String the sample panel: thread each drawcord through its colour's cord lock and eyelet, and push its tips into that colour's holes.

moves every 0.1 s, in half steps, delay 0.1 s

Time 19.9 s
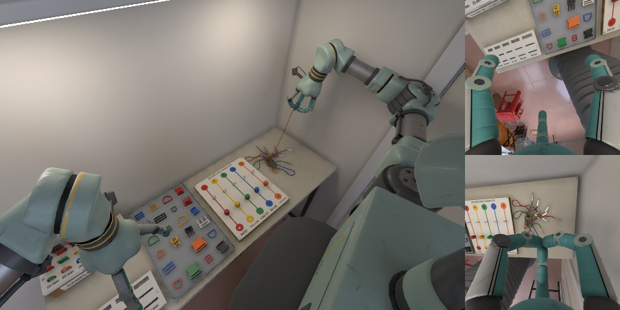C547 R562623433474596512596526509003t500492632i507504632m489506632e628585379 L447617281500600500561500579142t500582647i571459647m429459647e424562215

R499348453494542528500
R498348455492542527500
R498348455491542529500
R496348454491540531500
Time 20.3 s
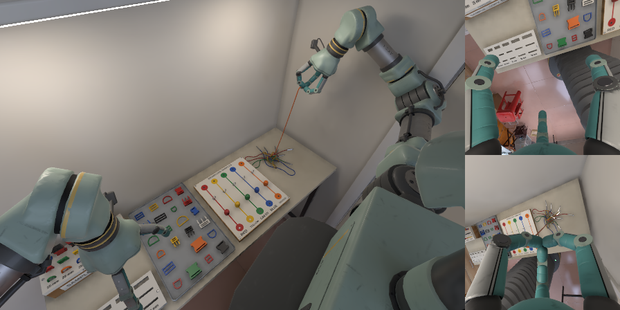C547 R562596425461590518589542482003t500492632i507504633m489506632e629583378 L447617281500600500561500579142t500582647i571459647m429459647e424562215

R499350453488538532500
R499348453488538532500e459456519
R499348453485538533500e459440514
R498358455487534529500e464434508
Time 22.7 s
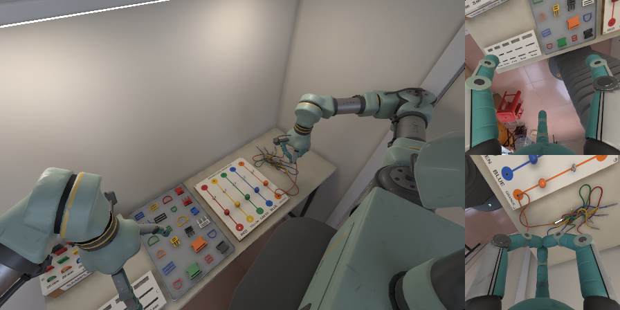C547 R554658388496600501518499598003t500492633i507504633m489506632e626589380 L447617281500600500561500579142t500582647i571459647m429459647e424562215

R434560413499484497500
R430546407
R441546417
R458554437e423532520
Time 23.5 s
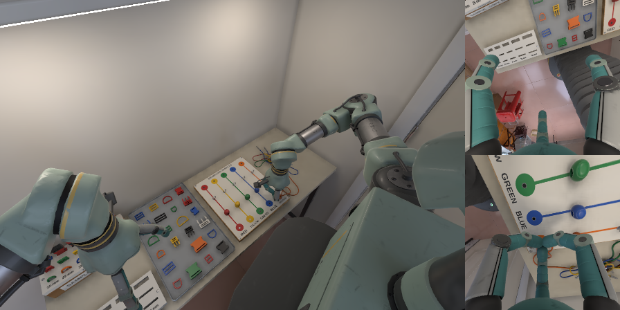C547 R539684366501600500504500600003t500492633i507504633m489506632e600600390 L447617281500600500561500579142t500582647i571459647m429459647e424562215

R501528518
R494516519
hold
hold
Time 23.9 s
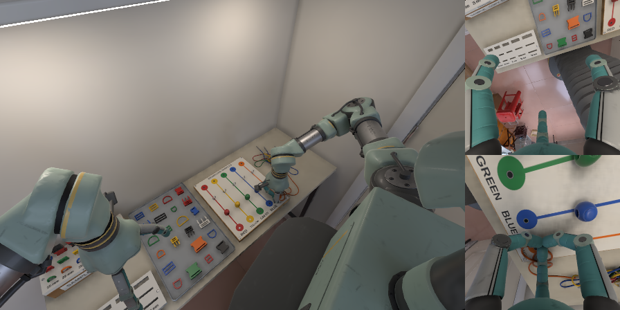C547 R539691369500600500504500600003t500492633i507504633m489506632e600603389 L447617281500600500561500579142t500582647i571459647m429459647e424562215

R499500502
hold
hold
hold
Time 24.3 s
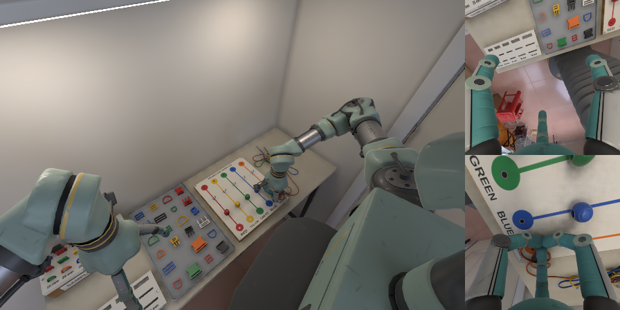C547 R539691370500600500504500600003t500492633i507503632m489505632e600603389 L447617281500600500561500579142t500582647i571459647m429459647e424562215

Rt500501498i498500498m504499498
Rt500496499i503503499m500501499
Rt500492500i506505500m498503500
Ri507505501m497503501
Rt500494501i506504502m497503502
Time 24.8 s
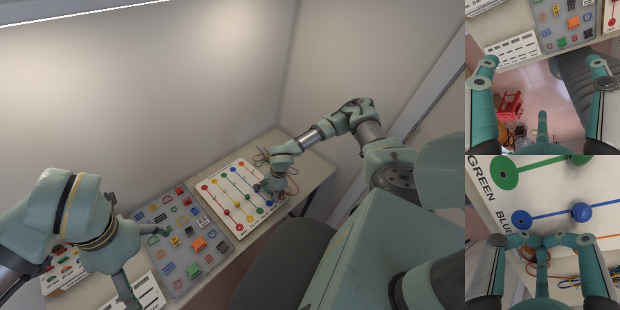C547 R539691370500600500504500600009t500487632i510506632m488506631e600603389 L447617281500600500561500579142t500582647i571459647m429459647e424562215

R502494496t500496501i503502501m497503502
R502480496500502500500t500497501
R503464497500510500500t500499500m497502502
R507464494500530500500t500501500m499501501
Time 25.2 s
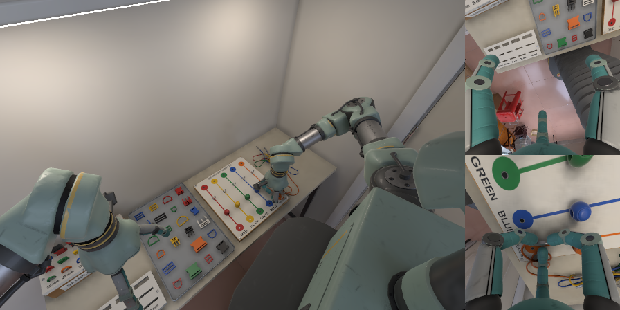C547 R539689370500600500504500600018t500482633i514508633m486509633e600602389 L447617281500600500561500579142t500582647i571459647m429459647e424562215

R513476491500550500500m500499500
R516490490500564500500m501499499
R518494490500570500500t500501500i499500500
R518494490500572500500
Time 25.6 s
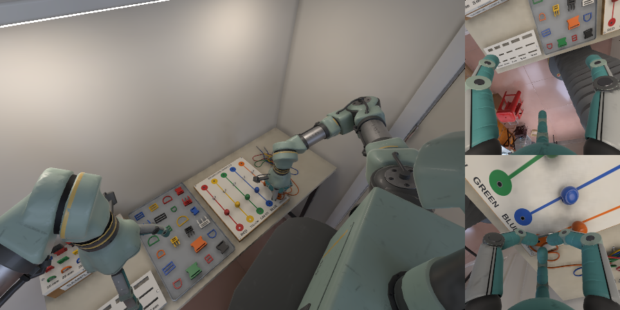C547 R541686369500600500535500594018t500483633i514508633m485508633e603601389 L447617281500600500561500579142t500582647i571459647m429459647e424562215

R516494490500570500500
R516494490500570500500
R516494490500568500500
R515494491500560500500
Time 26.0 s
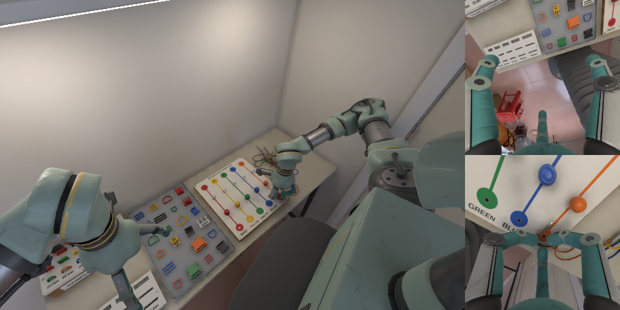C547 R544685368500600499572500569016t500484633i514508633m486508632e607602388 L447617281500600500561500579142t500582647i571459647m429459647e424562215

R512496492500548500500
R507496494500530500500
hold
hold
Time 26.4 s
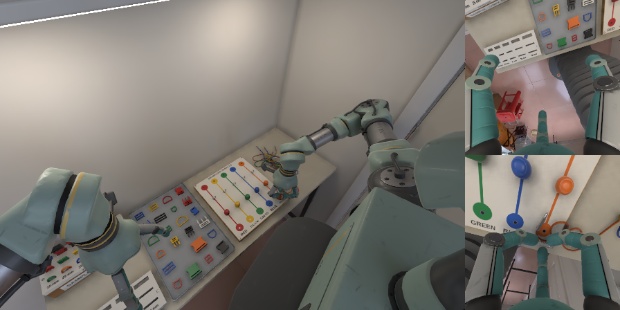C547 R546685367500600499588501547016t500484633i514508633m486508632e609602387 L447617281500600500561500579142t500582647i571459647m429459647e424562215

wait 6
R501498498
hold
hold
R488514503502496501500
R476528509503492499500
R476534509501492498500
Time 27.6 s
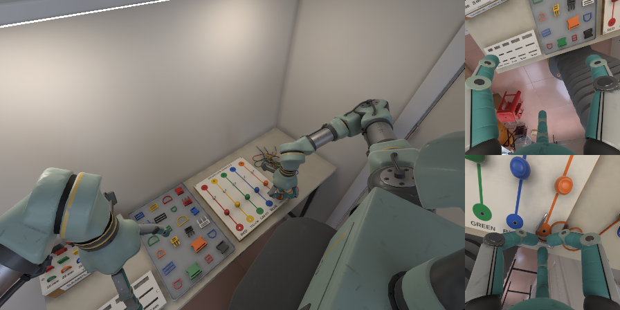C547 R545685367500600499588501547016t500484633i514508633m486508632e609603387 L447617281500600500561500579142t500582647i571459647m429459647e424562215

R487526505500494500500
R498516499
hold
hold
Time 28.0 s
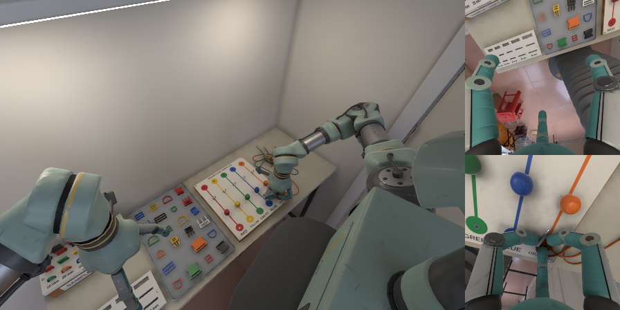C547 R542691369500600500586500551016t500484633i513509632m486508632e605606387 L447617281500600500561500579142t500582647i571459647m429459647e424562215

Ri501499500
hold
Rt500504500i497498500m503498500
hold
Rt500504500i496498500m504498500
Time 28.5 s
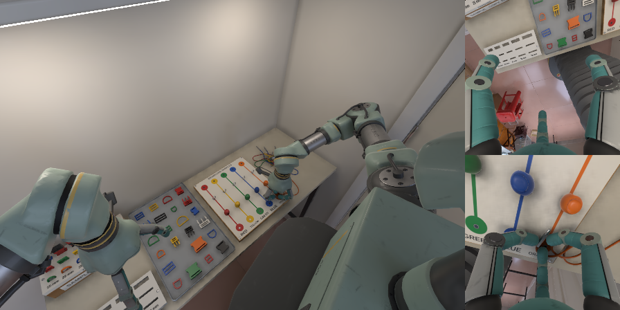C547 R542691368500600500586500551015t500485632i513507632m486508632e605606387 L447617281500600500561500579142t500582647i571459647m429459647e424562215

Rt500504500i496498500m504498500
Rt500499500i496498500
Ri496497500m499500500
Ri496497500
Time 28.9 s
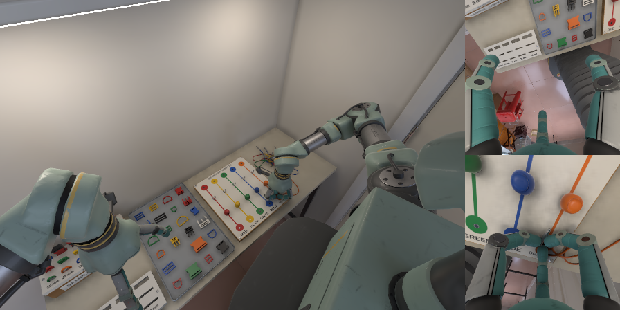C547 R542691368500600500586500551007t500489633i509506632m489506632e605606387 L447617281500600500561500579142t500582647i571459647m429459647e424562215

Ri496497500
Ri496497500
Ri496497500
Ri496497500
Ri500499499
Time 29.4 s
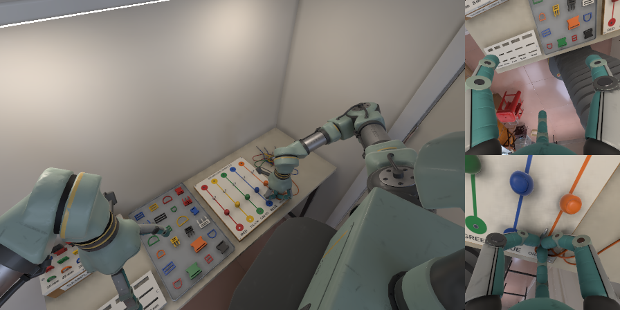C547 R542691369500600500586500551006t500486632i504504633m488506632e605606387 L447617281500600500561500579142t500582647i571459647m429459647e424562215

R502500496t500503498i497497497m503499498
Rt500504498i496496496m505498497
hold
Ri496496497m503498499
hold
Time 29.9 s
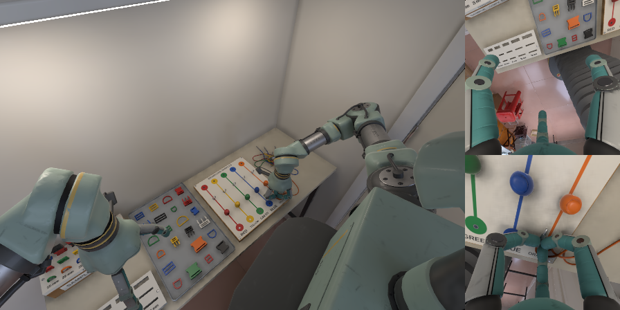C547 R542691369500600500586500551004t500487632i504504632m491506631e605606387 L447617281500600500561500579142t500582647i571459647m429459647e424562215

R502496496
R502492496
R501488498
R499484502500504500500
R493480510500516500500
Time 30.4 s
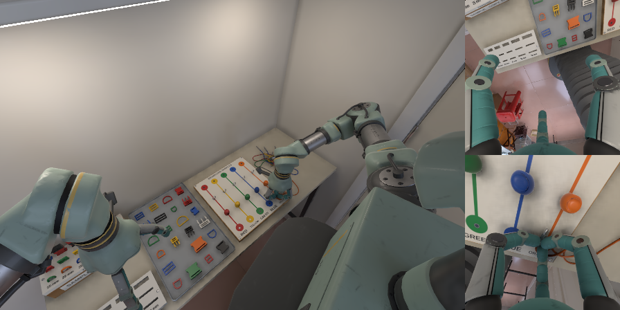C547 R542690368500600500586500551003t500487632i504504633m491505631e605606387 L447617281500600500561500579142t500582647i571459647m429459647e424562215

R485480519500528500500e487492505
R482490529500526500500e484492506
R485502528e482498505
R492506518e488506501
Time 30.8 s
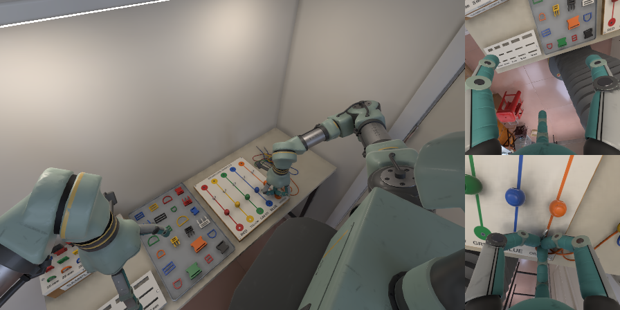C547 R540688372500600500592500539003t500487632i504504633m491505631e604604388 L447617281500600500561500579142t500582647i571459647m429459647e424562215

Re493504501
hold
hold
hold
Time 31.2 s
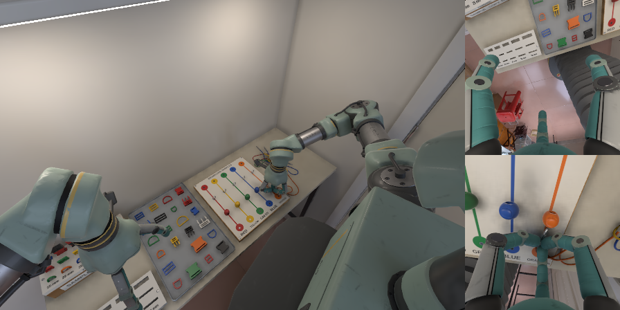C547 R539689374500600499593500538003t500487632i504504633m491505631e603604388 L447617281500600500561500579142t500582647i571459647m429459647e424562215

hold
hold
R497496501501508498500
R495496502503516499500
R492496503
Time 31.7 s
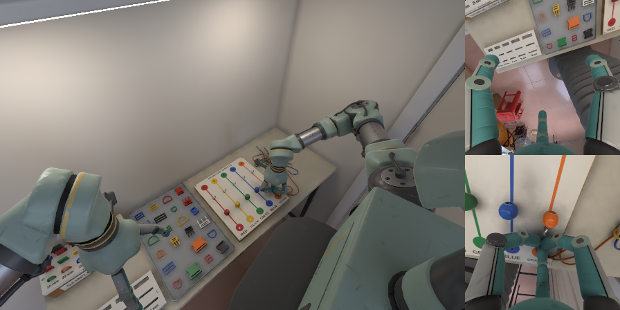C547 R539689375500600500593500536003t500487632i504504633m491505631e603604388 L447617281500600500561500579142t500582647i571459647m429459647e424562215

R494498504
R495498506
R497498507
R499496508
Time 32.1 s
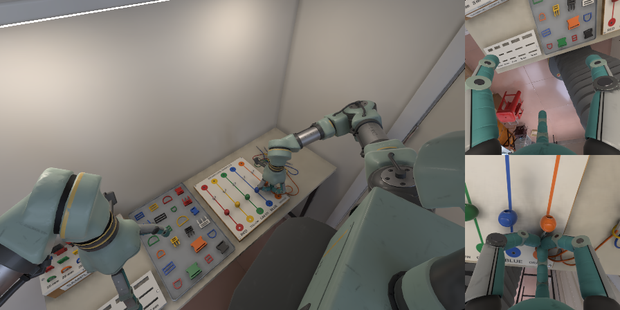C547 R537689376500600501595499531003t500487632i504504633m491505631e602605389 L447617281500600500561500579142t500582647i571459647m429459647e424562215

R500496509
R499496506
R499498506
R498498504i497497497m502499499
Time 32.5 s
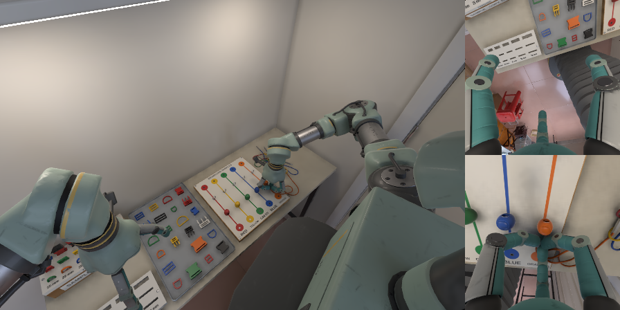C547 R537689377500600501595500531003t500487632i504504633m491506631e602604389 L447617281500600500561500579142t500582647i571459647m429459647e424562215

R498498504t500502499i498497498m501499499
R497496503
R497496503
hold
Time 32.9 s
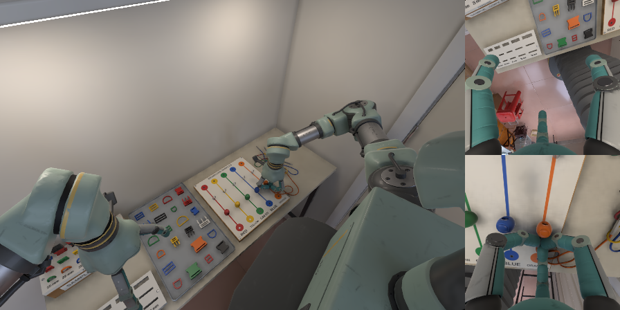C547 R537689378500600501595500532004t500487632i504504633m491506632e602604389 L447617281500600500561500579142t500582647i571459647m429459647e424562215

hold
hold
R501498498t500501500i499499499m501500500
Rt500500499i499500500m500500501
Rt500498500i501501500m499501500
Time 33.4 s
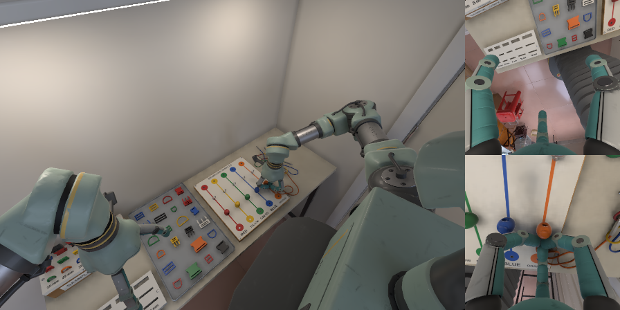C547 R536689379500600501595500531004t500487632i504504633m491506632e601605389 L447617281500600500561500579142t500582647i571459647m429459647e424562215

Rt500497500i503501500m497501500
Rt500496500i504502499m498501499
Rt500499500i505502500
Rt500501500i504502500
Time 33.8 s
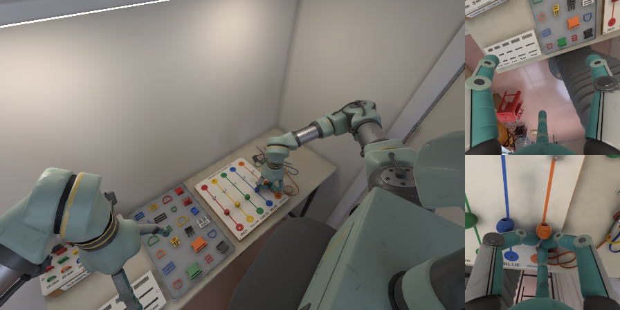C547 R536689379500600501595500531010t500483632i506505632m488507632e601605389 L447617281500600500561500579142t500582647i571459647m429459647e424562215

Ri503501500
R504496491500492500500i503501500
R510496478500478500500
R517494472500466500500i501500501
